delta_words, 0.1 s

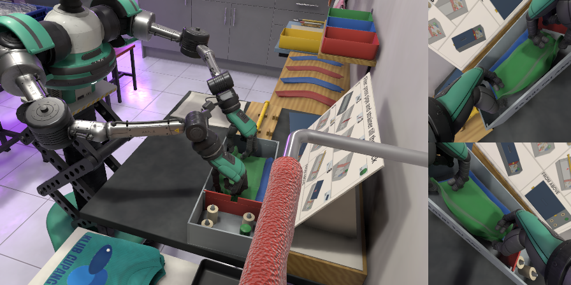R 59 618 680, -11 99 3, 99 11 -5, 25, tips 15 27 124, 23 67 125, 6 67 125, -10 40 66, -22 40 58. L 102 617 848, -10 99 2, -88 -10 46, 25, tips 15 -27 124, 23 -67 126, 6 -67 125, -10 -41 65, -22 -40 58. Base. Camera 664, 3 57 82, 100 -4 0

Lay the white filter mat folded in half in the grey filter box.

R right 0 close 1t500500500i500500500m500500500r500501500l501499502 L right 0 close 1t500499500i500500500m500501500r500501502l501501502 B500500500
